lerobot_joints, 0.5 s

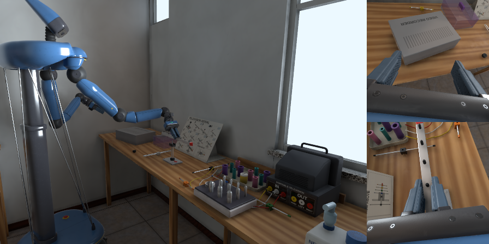R joints 27 37 61 134 86 76, 543 -634 187, -19 -71 -68, -97 26 0, 17. L joints 21 -2 132 42 -91 141, 502 215 284, 67 -46 -57, -57 -82 0, 94. Torso joints 736. Base. Camera -625 -1665 578, 76 63 -18, 64 -77 1
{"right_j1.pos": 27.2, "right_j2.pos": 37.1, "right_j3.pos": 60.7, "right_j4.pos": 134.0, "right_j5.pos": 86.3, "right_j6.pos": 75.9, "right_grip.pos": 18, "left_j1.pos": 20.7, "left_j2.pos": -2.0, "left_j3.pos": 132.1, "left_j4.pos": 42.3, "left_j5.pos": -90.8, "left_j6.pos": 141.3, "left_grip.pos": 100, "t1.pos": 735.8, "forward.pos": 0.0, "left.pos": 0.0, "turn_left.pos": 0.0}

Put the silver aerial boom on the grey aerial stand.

{"right_j1.pos": 28.8, "right_j2.pos": 35.0, "right_j3.pos": 63.6, "right_j4.pos": 134.1, "right_j5.pos": 85.8, "right_j6.pos": 74.2, "right_grip.pos": 0, "left_j1.pos": 20.7, "left_j2.pos": -2.0, "left_j3.pos": 132.2, "left_j4.pos": 42.3, "left_j5.pos": -90.8, "left_j6.pos": 141.3, "left_grip.pos": 100, "t1.pos": 735.8, "forward.pos": 0.1, "left.pos": -0.1, "turn_left.pos": 0.0}
